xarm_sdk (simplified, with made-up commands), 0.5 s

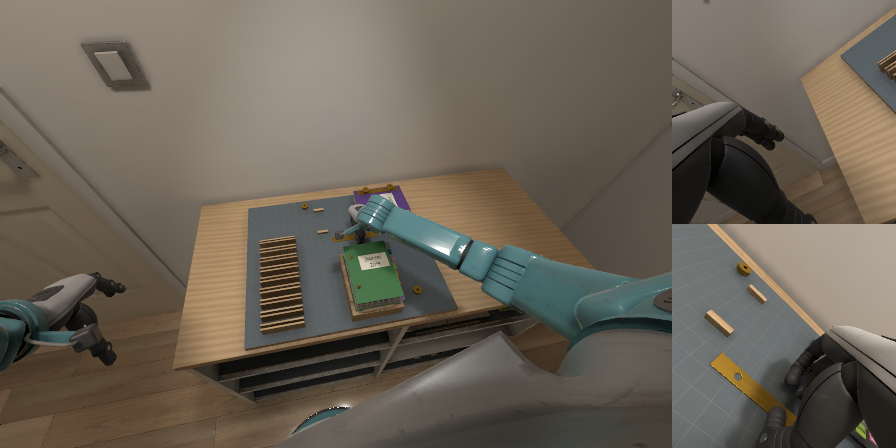R 540 -276 32, -1 -1 -100, 97 -23 -1, 16, tips 17 25 106, 17 69 107, 6 43 75. L 400 237 236, 0 0 -100, -100 0 0, 96, tips 15 12 123, 21 -106 124, 4 -106 125. Base. Head -23 50. Camera 117 -30 664, 59 -25 -77, -39 -92 0
right.set_servo_cartesian([540.4, -275.9, 31.7, -179.6, 0.5, 76.5])
right.set_gripper_position(140)
right.move_thumb(16.9, 25.3, 106.1)
right.move_index(17.1, 68.7, 107.2)
right.move_middle(6.2, 43.5, 74.7)
left.set_servo_cartesian([400.2, 236.7, 235.6, 179.9, 0.0, -90.0])
left.set_gripper_position(850)
left.move_thumb(15.2, 12.0, 123.1)
left.move_index(21.2, -105.7, 124.2)
left.move_middle(4.1, -106.2, 125.3)
base.move(0.0, 0.0, 0.0)
head.move(-23.2, 50.4)

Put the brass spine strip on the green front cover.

right.set_servo_cartesian([539.1, -275.1, 13.4, -179.7, 0.0, 76.6])
right.set_gripper_position(142)
right.move_thumb(16.9, 24.6, 105.9)
right.move_index(16.5, 68.6, 107.2)
right.move_middle(5.3, 43.5, 74.3)
left.set_servo_cartesian([400.2, 236.8, 235.5, 179.9, 0.0, -90.0])
base.move(-0.1, 0.0, 0.0)
head.move(-23.1, 50.4)
